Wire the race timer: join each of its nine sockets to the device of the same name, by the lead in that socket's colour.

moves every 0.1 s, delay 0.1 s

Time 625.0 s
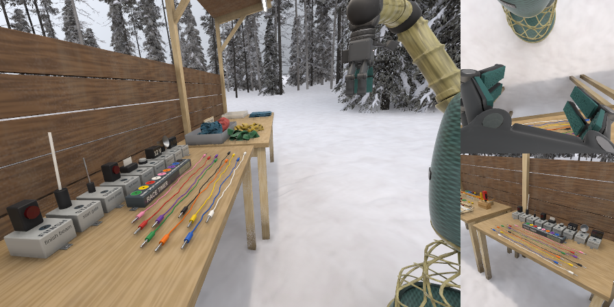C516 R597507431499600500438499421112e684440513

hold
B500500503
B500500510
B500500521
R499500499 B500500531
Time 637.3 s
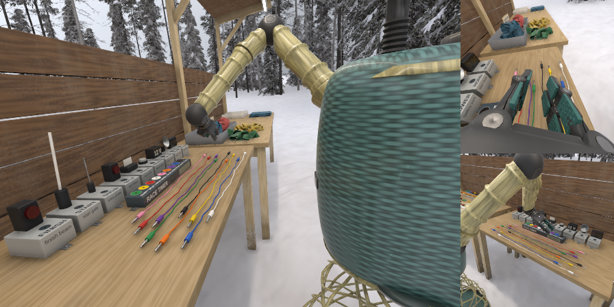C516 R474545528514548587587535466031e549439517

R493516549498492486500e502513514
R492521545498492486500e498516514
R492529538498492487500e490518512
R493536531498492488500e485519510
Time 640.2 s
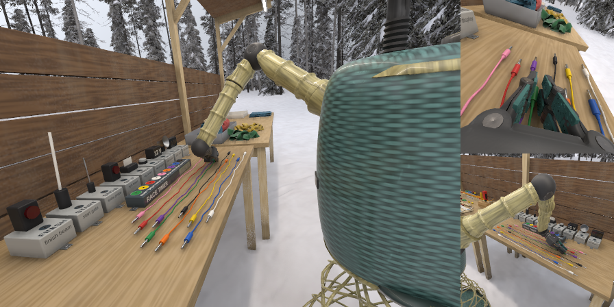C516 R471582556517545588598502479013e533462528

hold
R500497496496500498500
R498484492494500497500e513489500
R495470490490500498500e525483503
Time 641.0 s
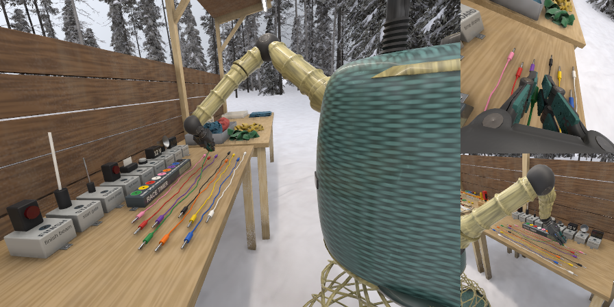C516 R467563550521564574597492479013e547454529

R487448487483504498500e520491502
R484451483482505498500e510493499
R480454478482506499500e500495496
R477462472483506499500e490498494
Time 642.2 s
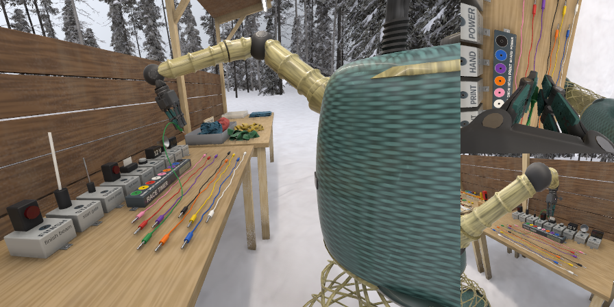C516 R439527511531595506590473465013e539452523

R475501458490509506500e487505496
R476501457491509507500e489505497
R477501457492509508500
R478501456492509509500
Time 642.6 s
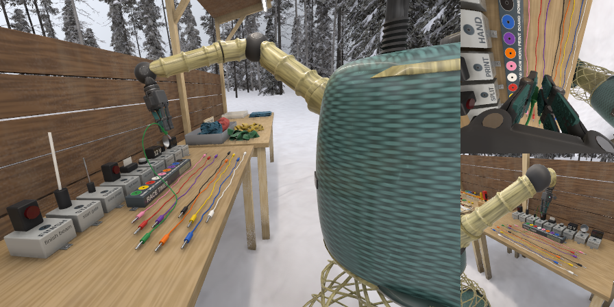C516 R428527492522597488587475457013e533454520

R478501455492509510500
R478502456493508511500
R479503456493507512500e497502500
R480505455493507513500e498503501
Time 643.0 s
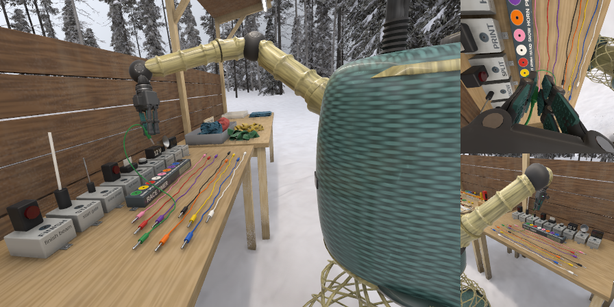C516 R418527472505597476585483449013e530453518

R481511456493506513500e497503500
R483523460494505513500e496506502
R486535467494505513500
R492544478494504512500
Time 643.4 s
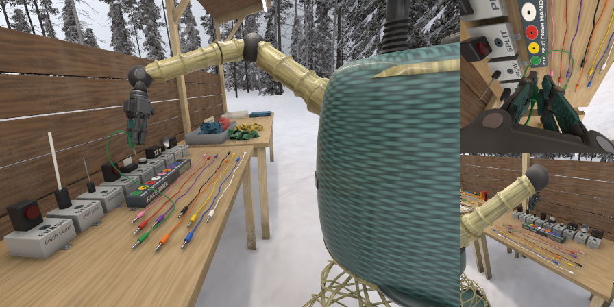C516 R411533454485593467582493444013e528455517

R497549487495503511500
R500547494
R501541498
R501533500e492514504
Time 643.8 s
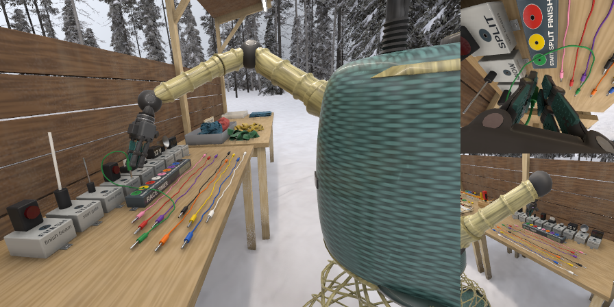C516 R409553449473588462581500441013e526460521

R501524500
R501512500500500501500
R501504500
hold
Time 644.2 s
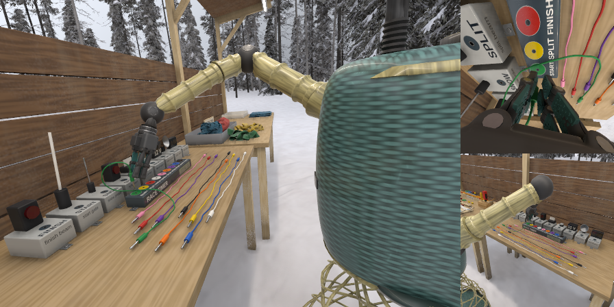C516 R409561449472588462581500441013e524465522

hold
R500506502
R499511505
R499512504
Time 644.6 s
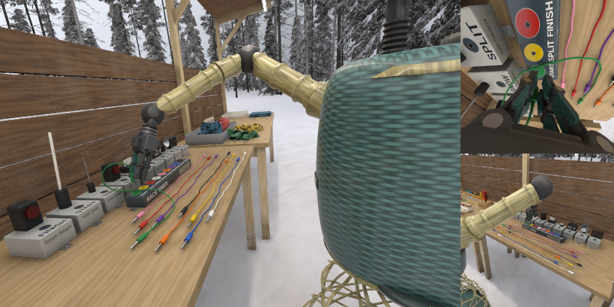C516 R409563450472588462581500441013e524465522

R500510501
R500508499
R500507499
R500505500
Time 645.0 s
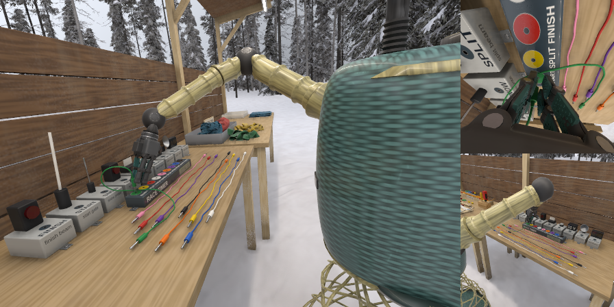C516 R409567451472588462581500441013e522467522

hold
hold
R500504500505500496500
R500508500510500492500
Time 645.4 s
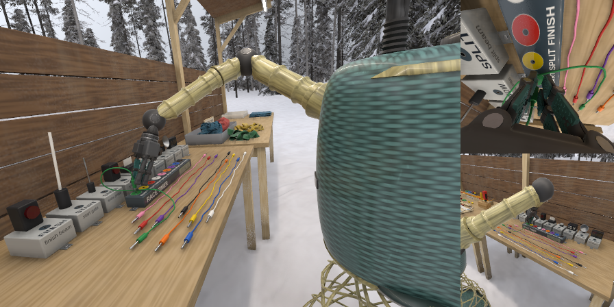C516 R409569451473589463581500441013e522468523

R500510499513500490500
R501509499514500490500
R500511500514500490500
R500513500513500490500
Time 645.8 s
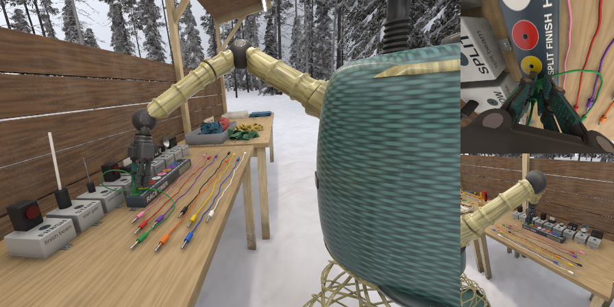C516 R409571451484596479581500441013e515461510

R500515500509500493500
R501516500
R501517501e492507497
hold
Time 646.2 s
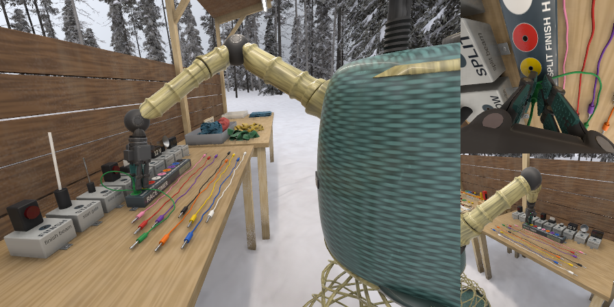C516 R409572450490599487581501441013e510458501

hold
R501507501
R500499501
R500497500
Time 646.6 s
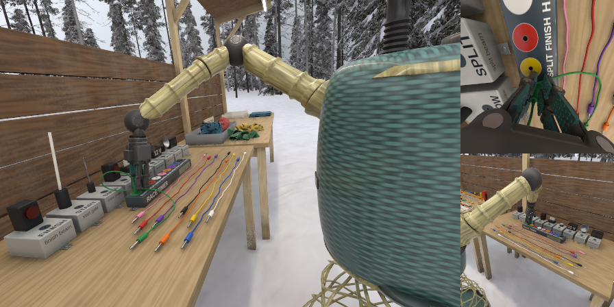C516 R409572450491599487581500441013e510459502

hold
R501497500
hold
R501497501500500500515
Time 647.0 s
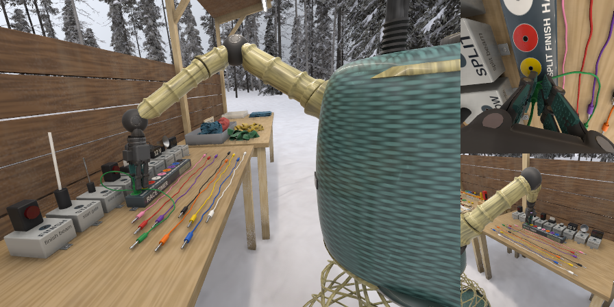C516 R409572450492599489581500441013e510458501

hold
R500498500
hold
hold
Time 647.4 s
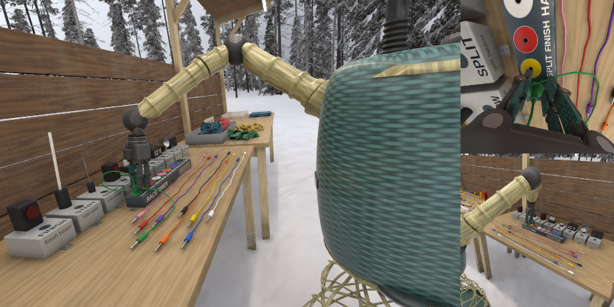C516 R409571451492599489581500441028e510458501

hold
R503488503
R505477505500501500503
R506474505497505497500
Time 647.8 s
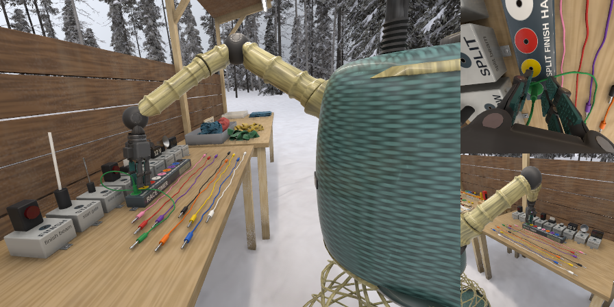C516 R409568452492599489581500441028e511457501

R506477505495510494500
R504480505493514492500e506501509
R505480503493515491500e505503509
R506481501493515490500
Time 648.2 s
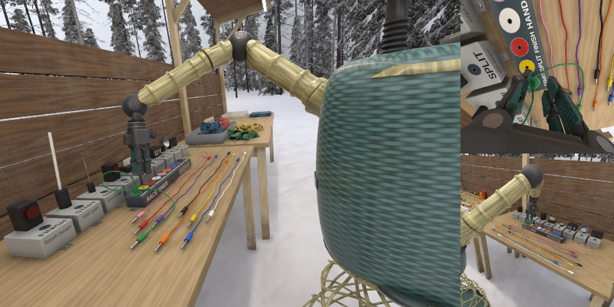C516 R412558454499598481569487429031e515454504

R506481500494515490500
R506481499494515490500
R507481497494515489500
R508482494495515489500
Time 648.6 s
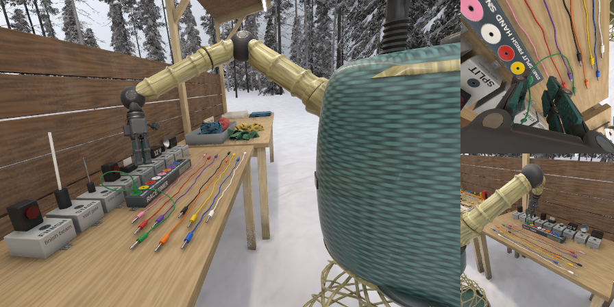C516 R415549454508595471548471417031e517454506

R508483491495515489500
R509485487495515489500
R509488484496515489500
R508492481497515489500
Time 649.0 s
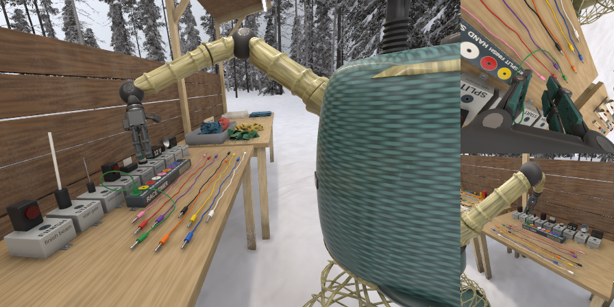C516 R419542449516591462522459412031e518452505

R507494479496515489500
R507497479496515489500
R507500480497515489500e498499497
R506502479497516489500
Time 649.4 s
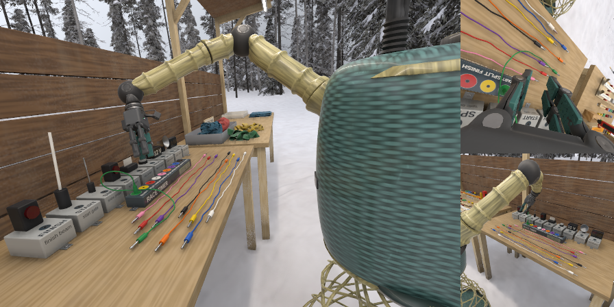C516 R422540441521586453494453412031e518450501

R505502478497516489500
R505503478497515490500
R505503477498515490500
R505503477498516489500
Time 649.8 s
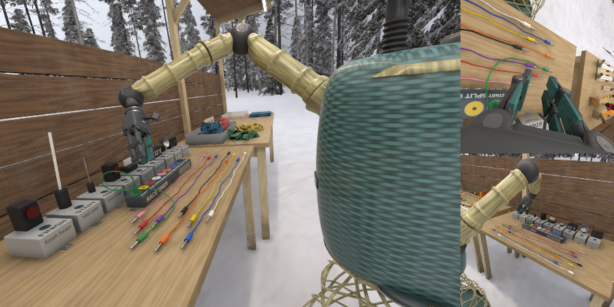C516 R424542431522580444465453419031e517449499

R505503477498516489500
R505504477497516490500
R504504477497516490500
R505504477498516490500
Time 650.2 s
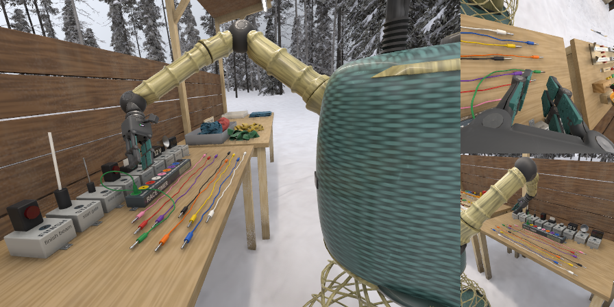C516 R427543421520575437439459432031e516447496

R505504476498516490500
R506504475497516491500
R505505476497516491500
R505506476496516491500
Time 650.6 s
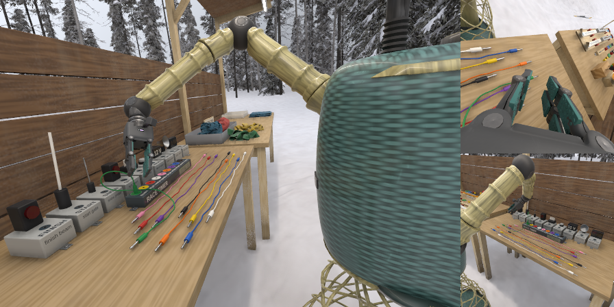C516 R429545410515570430419467451031e516445492

R506507475496517491500
R506509476496517491500
R506512476495516492500
R505516477494516492500
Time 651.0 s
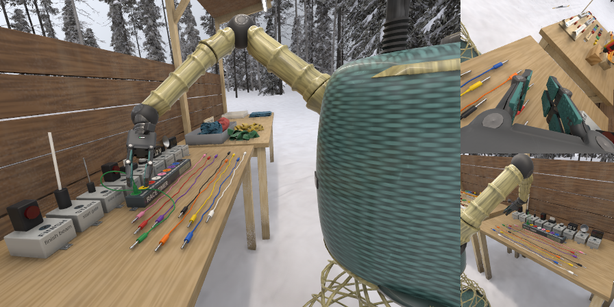C516 R432549399505564423406478475031e516444491

R505519480493516492500
R505523483493516492500
R504526487492515492500
R503530491491514493500
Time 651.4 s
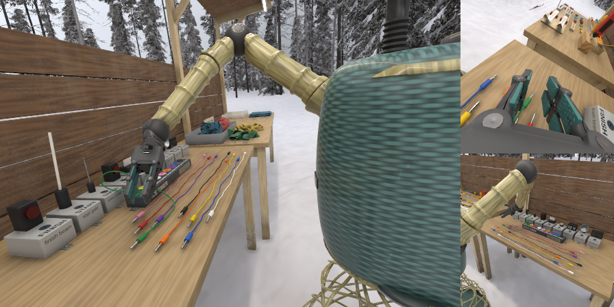C516 R434558391494556417401489501031e512450495

R502531496491513493500
R501527499493509495500
R501521500496504498500
R501512500
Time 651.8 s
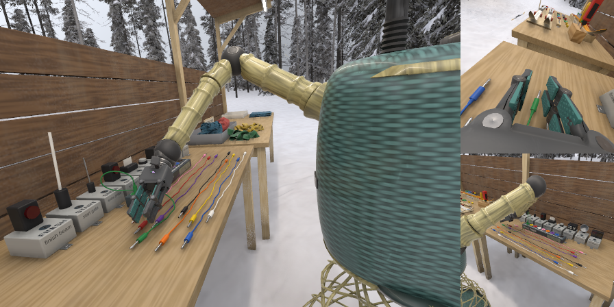C516 R434571389485548413401500517031e507467507

R500504500
hold
hold
R493508500500501500491
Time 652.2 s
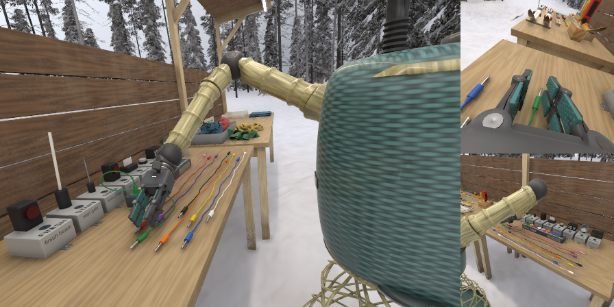C516 R435573389484547413402500518031e506471509

R488517501e490519502
R491520500500501500500e490521503
R497518500
R501515500
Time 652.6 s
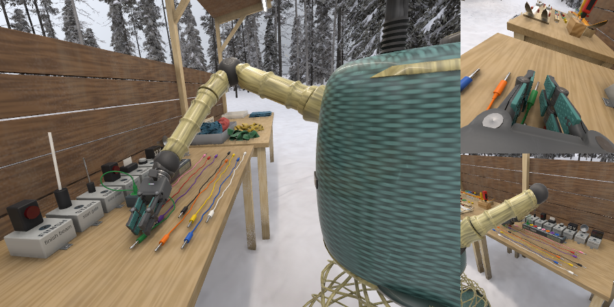C516 R431579389483547413402500519022e503477509

R500511500
R500507500
hold
hold
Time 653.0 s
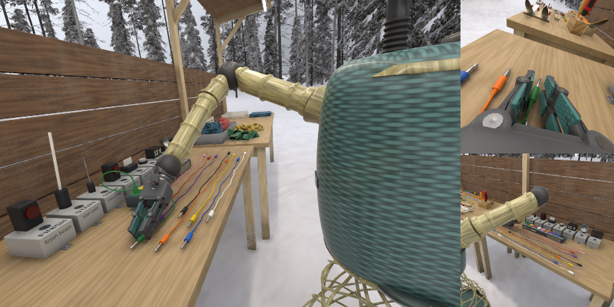C516 R431582389483546413402499519021e502481511

R500506500501500499490
R500506500501500499490
R500506500501500499490
R501506499501500499493
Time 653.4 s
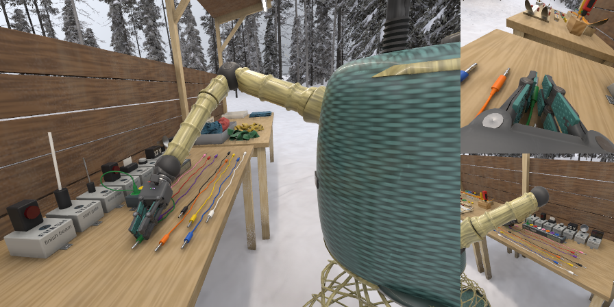C516 R431582389483546413402499519013e502481511

R501506499501500499493
R501506499501500499493
hold
hold
R499494500504500498500
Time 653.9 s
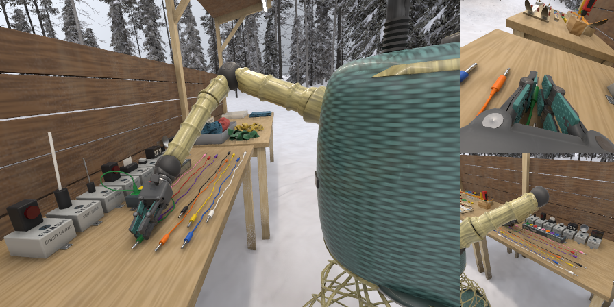C516 R431582389483546413402499519013e502482511

R497481501508500497500
R495467499513499498500e509436457
R495461498517498498500e514428446
R493460499519498497500e517427435
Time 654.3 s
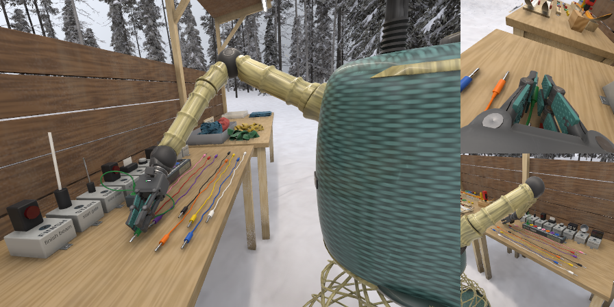C516 R429575390484556418402500519012e504465501

R492460499519498497500e520431424
R492459498519497497500
R491459497519496498500
R489459498519495498500
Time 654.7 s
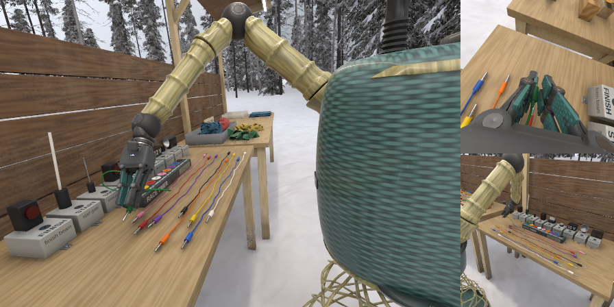C516 R426557389490576436401499515012e513436470

R487460500519495497500
R484461502519494497500
R480464504519493498500
R475470507519492499500e498503454
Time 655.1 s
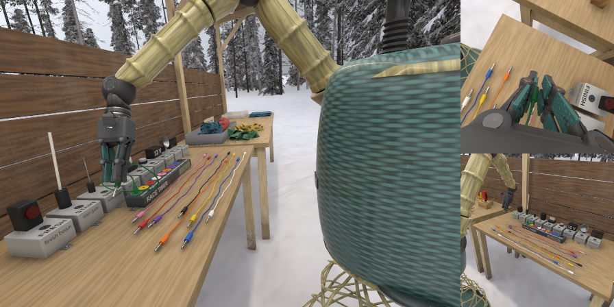C516 R421539389496591459400499507012e522423438

R471475511518492499500e488510473
R468482514518492499500e479516490
R465488516518491500500e474521498
R463494517517491501500e472524500
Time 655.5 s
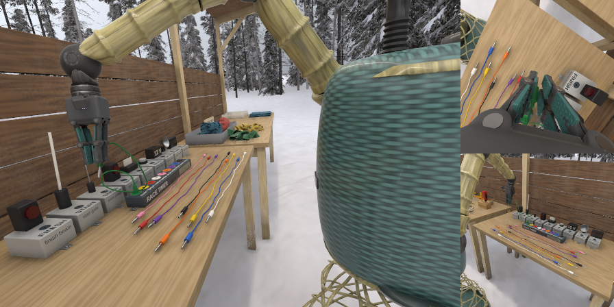C516 R409528394501599486400500495012e517427426

R461499519517491502500e471526500
R461502521517490503500e472527499
R460504522517490504500e473528498
R461512522517491505500e474529499
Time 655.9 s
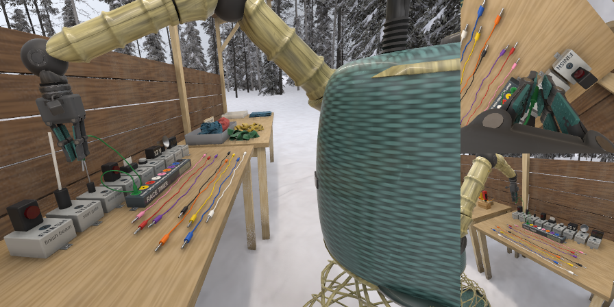C516 R392527402499599511402501481012e505439425

R464523520517491505500e475530499
R473536515516492506500e479526497
R482544509515493506500e483523498
R491544504511495504500e484521505
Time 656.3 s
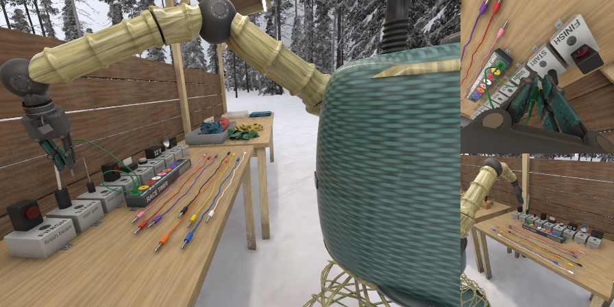C516 R377536410489593534405501469012e494451425

R496540501506497503500e486518507
R499532500503499502500e491513503
R501524499
R501513499
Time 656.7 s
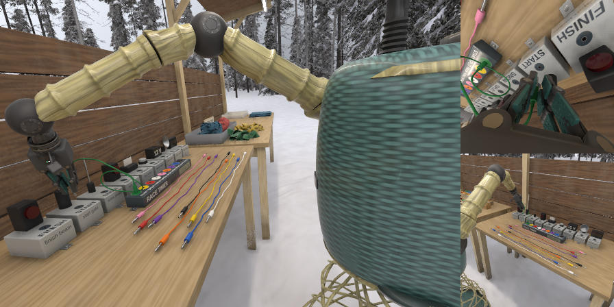C516 R374553411483588544406500465012e488459426

hold
hold
hold
hold
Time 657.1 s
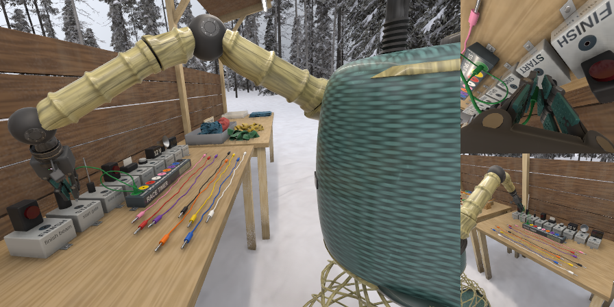C516 R374557411483588544406500465012e487460426

hold
R500505501
R499511501
R499513501
R500510500
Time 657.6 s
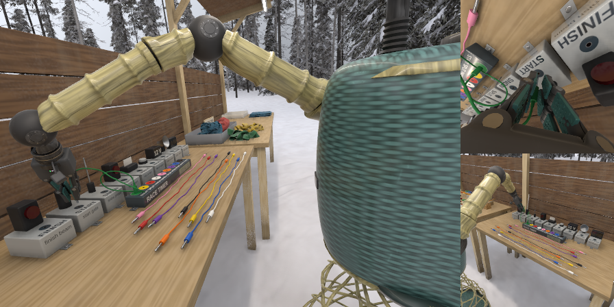C516 R374559411483588544406500465012e487461426

R501508500e497505505
R501507500e495506508
R500505500
hold
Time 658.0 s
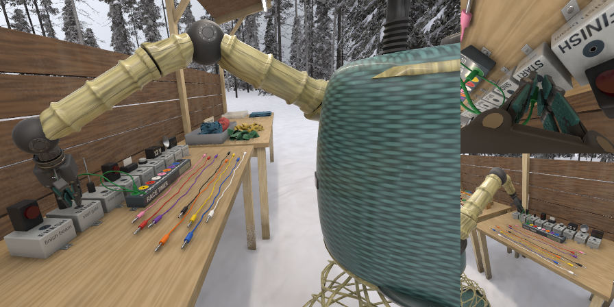C516 R374563412483588544406500465012e485464427

hold
hold
R500504500494500497500
R500508500487500495500
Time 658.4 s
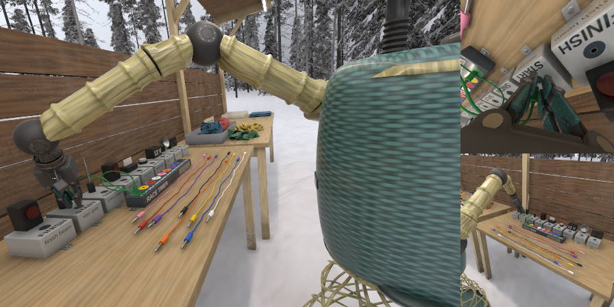C516 R374564412483588544406500465012e485464427

R500510500485500495500
R500510499484500495500
R500512499484500494500
R500513499485499494500
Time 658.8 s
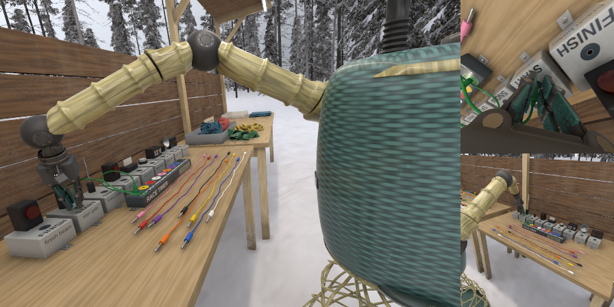C516 R374566412489596527406500465013e483467439

R500516499490499496500
R501516498
hold
R501517498
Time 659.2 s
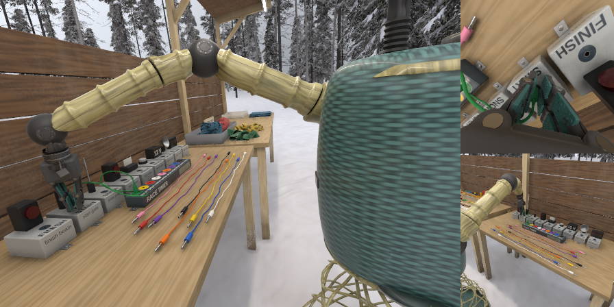C516 R374568412494599515406499465013e481471446

R501517498497500498500
hold
R501515498
R501507498e498506508
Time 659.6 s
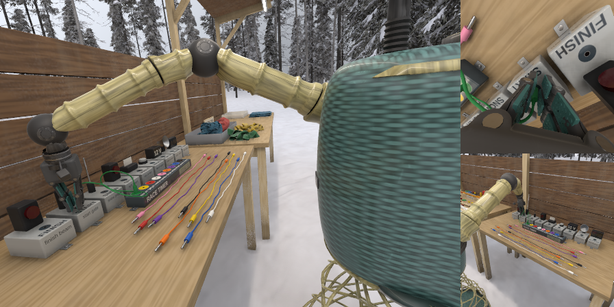C516 R374568412493599515406499465012e482471446

R501499498
R501497498
R501497498
hold
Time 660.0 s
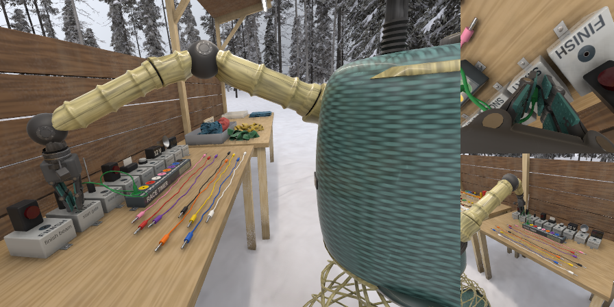C516 R374568412495599513406500465013e482471448

hold
R501497498500500500512
hold
hold
hold
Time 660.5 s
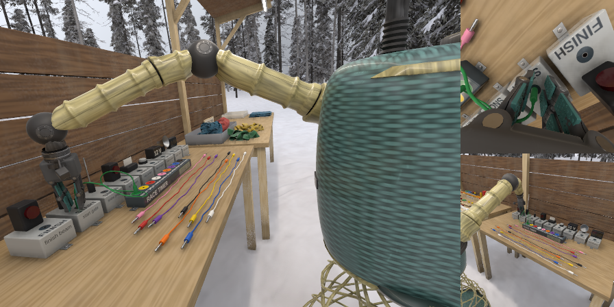C516 R374567412495599513406500465025e482471447

hold
hold
hold
R501488496500500500505
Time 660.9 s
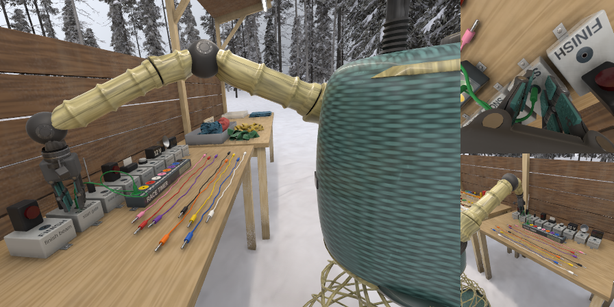C516 R374567412495599513406500465025e482471447

R503476492499500500500
R505465488495502499500
R507461488490504497500e507490513
R513460490486506496500e510488524
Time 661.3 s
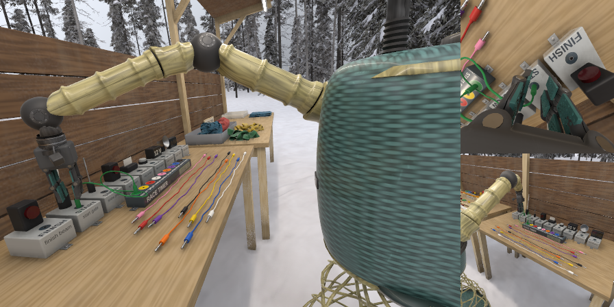C516 R376555408496600508406499467030e484467447

R522462491484508495500e514486531
R532468494483509494500e519483540
R540479499483509494500e524482548
R545492506483509495500e528485556
